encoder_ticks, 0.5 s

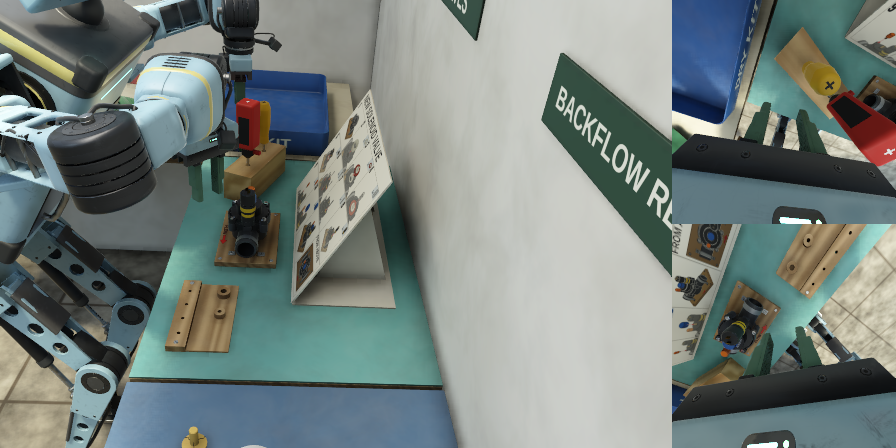R joints 136 43 -92 131 104 -89 127, 369 -151 177, 1 1 -100, -64 -77 -1, 33. L joints 126 64 -80 136 -77 99 -93, 359 257 183, 0 0 -100, 24 -97 0, 37. Torso joints 363. Base. Camera 580 -1047 703, 2 84 -54, 100 3 8
3594,2540,998,3540,3230,1041,3494,33,3482,2776,1142,3592,1174,3174,992,37,363,0,0,2048

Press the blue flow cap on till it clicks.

3595,2710,993,3536,3221,995,3232,33,3481,2776,1141,3593,1173,3174,992,37,363,0,0,2048
